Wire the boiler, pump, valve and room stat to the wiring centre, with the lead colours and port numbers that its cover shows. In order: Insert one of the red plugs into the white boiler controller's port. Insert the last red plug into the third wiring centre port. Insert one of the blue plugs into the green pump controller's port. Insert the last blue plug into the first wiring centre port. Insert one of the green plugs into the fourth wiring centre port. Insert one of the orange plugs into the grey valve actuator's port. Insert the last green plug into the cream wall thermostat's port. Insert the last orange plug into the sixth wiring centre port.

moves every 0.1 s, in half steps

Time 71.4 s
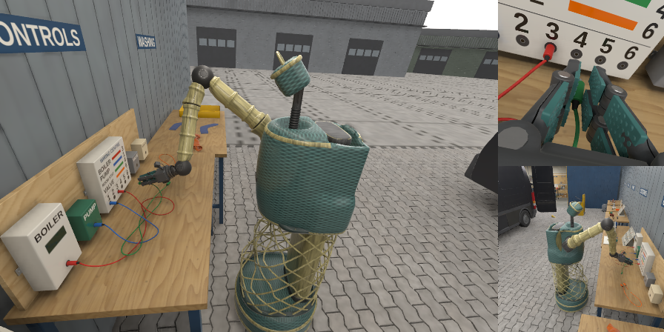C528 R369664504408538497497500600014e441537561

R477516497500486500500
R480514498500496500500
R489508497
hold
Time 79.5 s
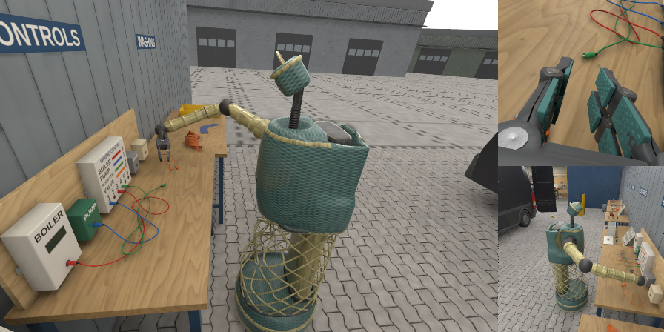C528 R374661569532550419407500463030e465595649

R507516547486468492500
R507522547488470491500
R507528538491472494500
R506532529494476494500
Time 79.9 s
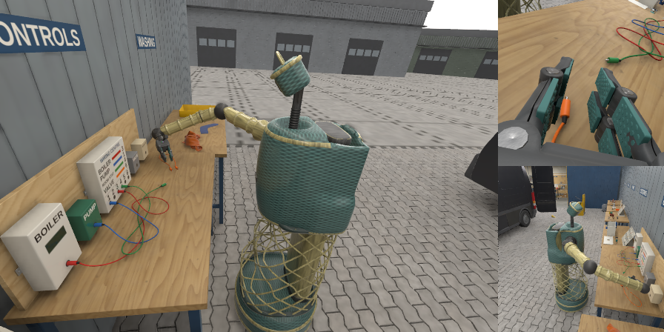C528 R376666580552539424417499444030e457601643

R505530516498484497500
R503524505499490498500
R503514501502494499500
hold
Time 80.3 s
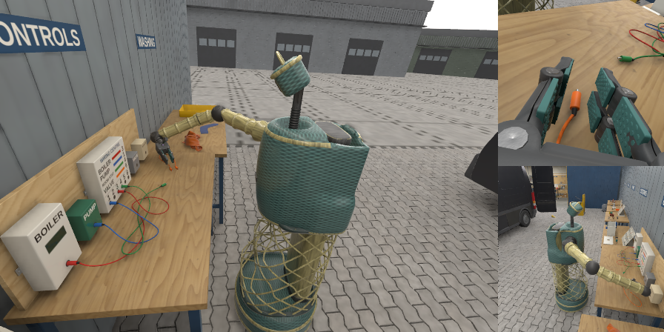C528 R376671583559537428423500437030e453604640

hold
R501498497
hold
hold
R501498497
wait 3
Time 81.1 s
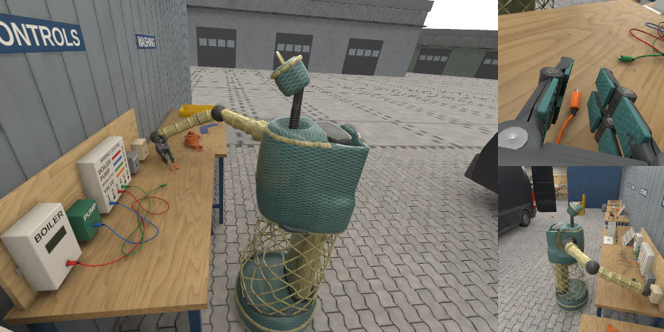C528 R376671582559537428423500436030e453604639

R503506493500500500497e502510503
R504514488
R507526484500498500500
R506530482
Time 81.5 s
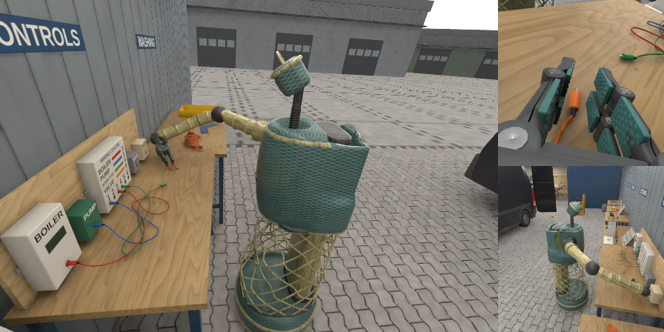C528 R377674580559537429423500436027e452606639

R504530488
R503526493
R501518497
R501512497501500502500
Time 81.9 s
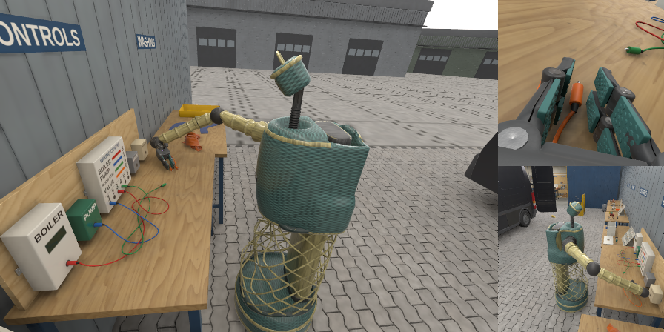C528 R377680579560537429423500436027e451608638

R501506497
R501504497500500500473
hold
hold
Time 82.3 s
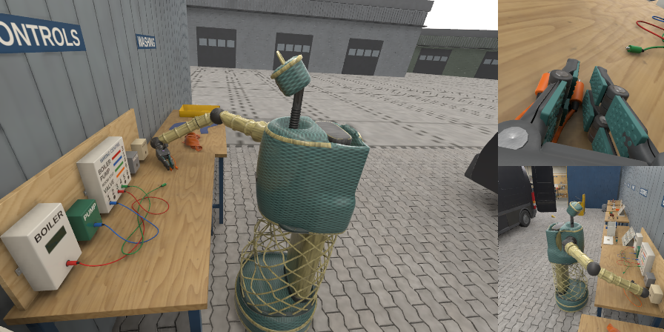C528 R377680579560537429424500436014e451608638

hold
hold
hold
R509492499
R518478499501502502500
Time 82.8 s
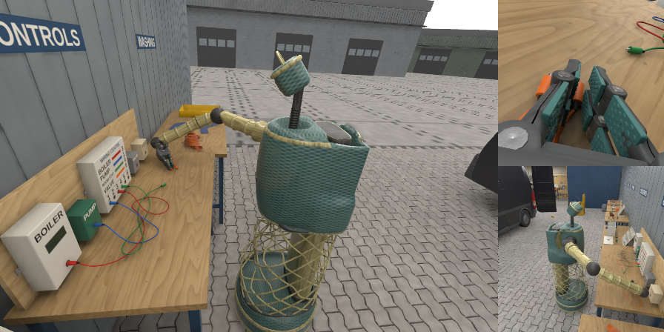C528 R378679579560537429423500436014e451608638

R526464501500512500500
R530458503500524500500
R526460505498532501500e579488569
R520464502498536501500
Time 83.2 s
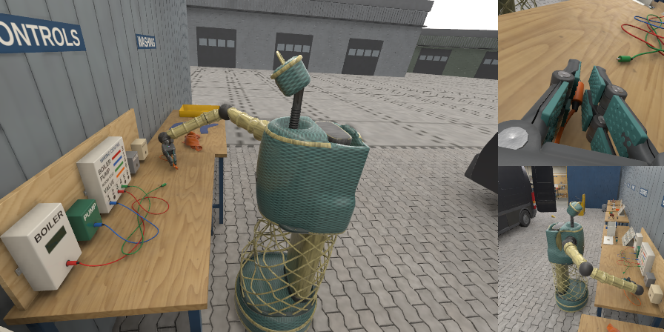C528 R384671579545538419413500451014e464603650

R515468498499538498500
R514468496500538500500
R512470497500538500500
R508472498500538500500
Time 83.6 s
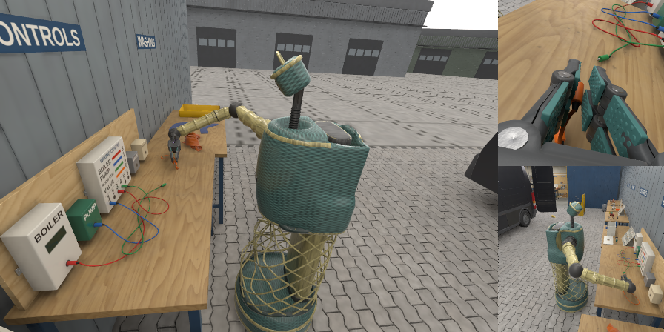C528 R387666578524538411404500474014e481602661

R500476493498538501500
R494478487498538501500
R492482486500538500500
R487488487500538500500
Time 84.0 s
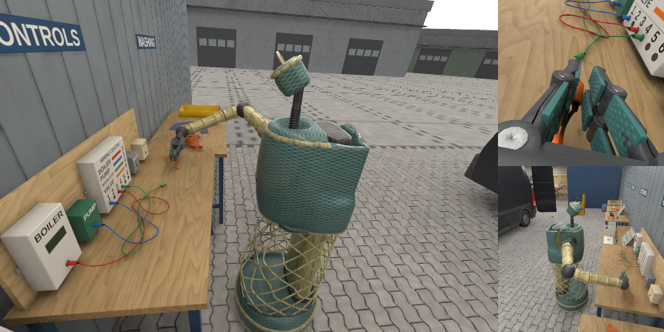C528 R386661576498538407400500502014e495602668

R485492486500538500500
R482496485500538500500
R483498487498536501500
R483500487498536501500
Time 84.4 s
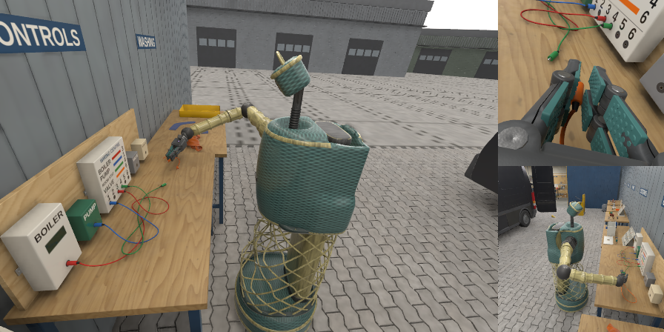C528 R382661573470537412405500532014e503604671

R481500488500538500500e531512512
R481500488500538500500e524508509
R482502485500538500500
R480502486500538500500
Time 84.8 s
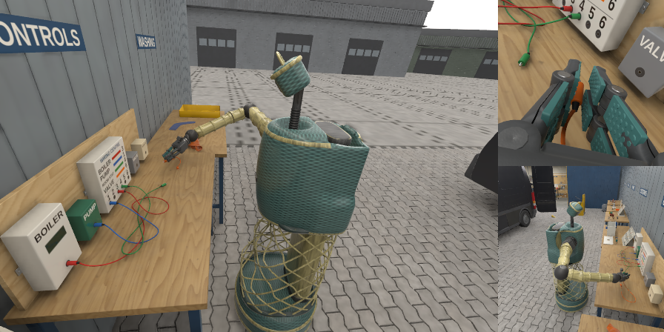C528 R377661570447537424418500557014e507605673

R479504489500538500500
R479504489500538500500
R478504487501538502500
R478504487501536502500
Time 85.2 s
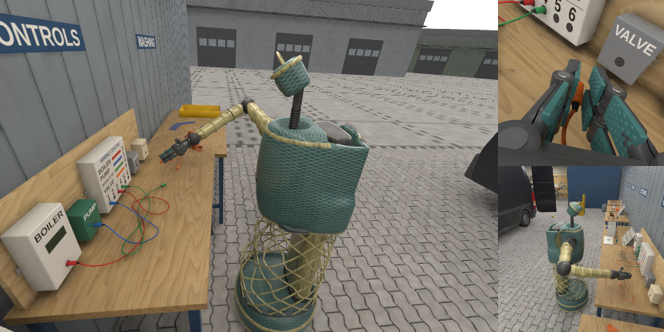C528 R372662568428537442437500578014e503595670

R478504490500536500500
R474506492502538499500e435420455
R473508491502538499500e425424445
R472510489502538499500
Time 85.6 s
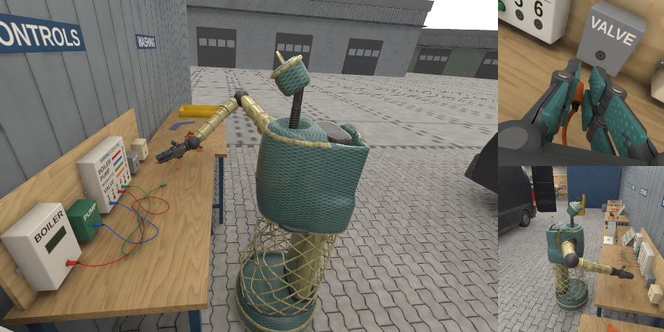C528 R367664566415537464461500592014e490580662

R470512490500538500500
R469512488500534500500
R469512488502530499500
R472510489503524501500
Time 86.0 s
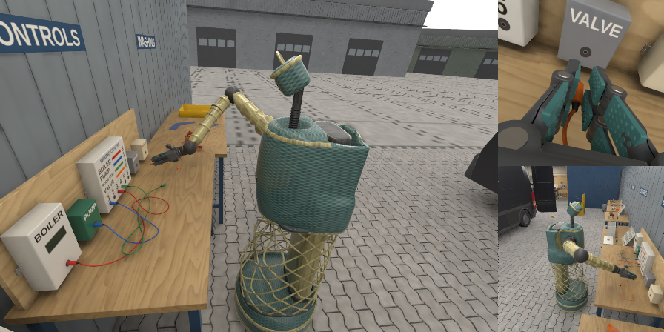C528 R360666565408537485484500599014e475573650

R476508491501514502500
R478508495
R487506498
hold
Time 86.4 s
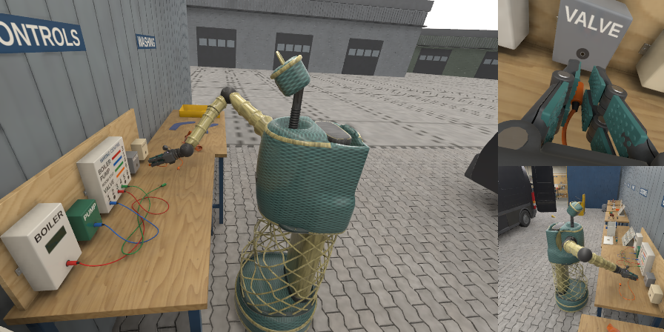C528 R357668564408537489488500599014e468573645

hold
hold
R499500498
R490500499
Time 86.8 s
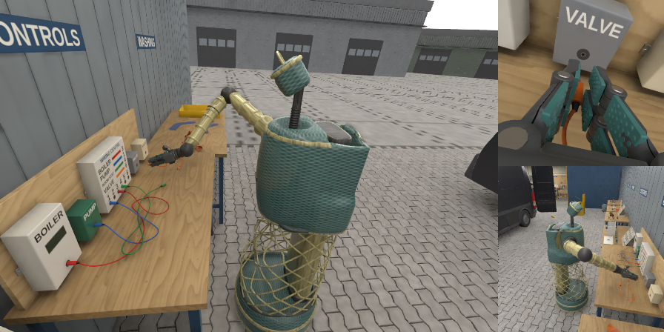C528 R356668564408537489488500599014e468573645

R480498498
R468500494
R460500492501500497500e473488472
R463500492e476488472
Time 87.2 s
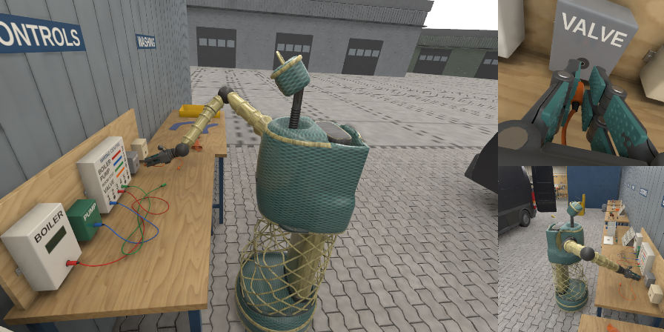C528 R349668563408538489488500599014e464572642

R469498495e481494481
R477498497
R482498497
R484500493
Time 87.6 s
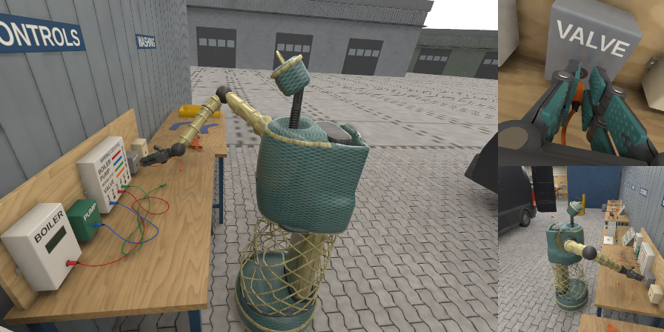C528 R344668562408538489488500599014e461571638

R485498495
R489498497
R492500498
R492500498
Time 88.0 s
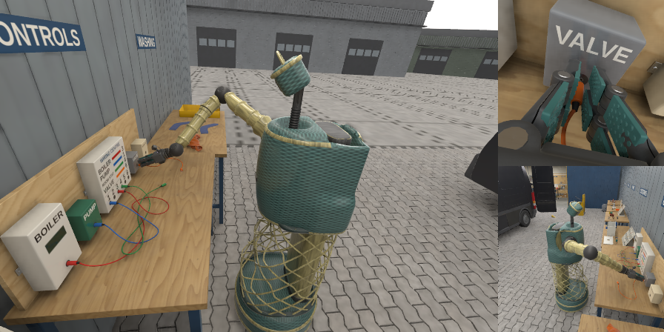C528 R341668562408538489488500599014e459571637

R490500499
R489498497
R486498497499500503500
R481500495500500504500
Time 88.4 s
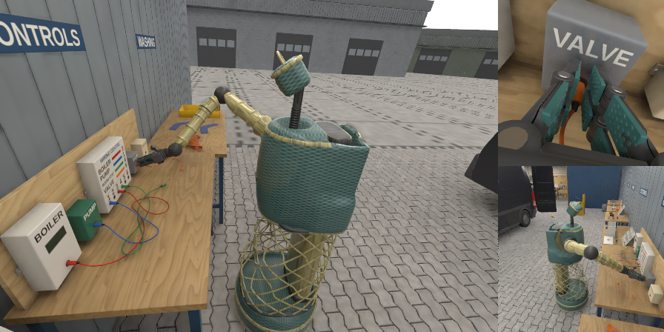C528 R339668561408538489488500599014e458572636

R476500496500500504500
R476500496500500504500
R476500496499500505500
R476500496
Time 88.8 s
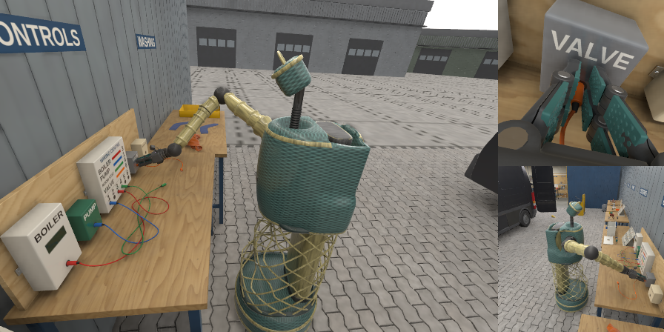C528 R338668561408537489488500599014e458573635

hold
R478500495
hold
hold
R482500494
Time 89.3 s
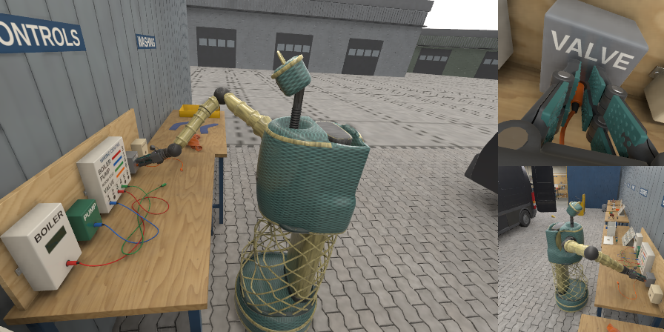C528 R338668561408537489488500599014e457573636

R488500496501500502500
R493500497500500500500
R498498497499500498500
R502498499
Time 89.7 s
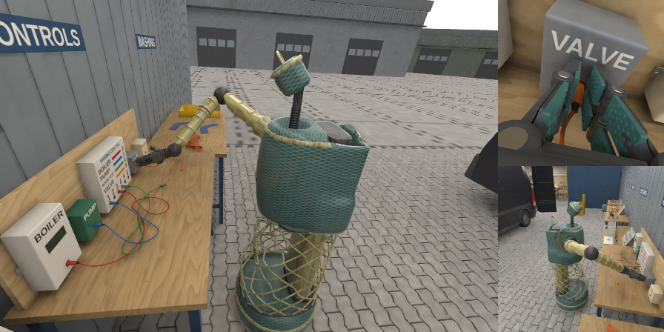C528 R338668561408537489488500599014e458573636

hold
hold
hold
R502498499502500499516
hold
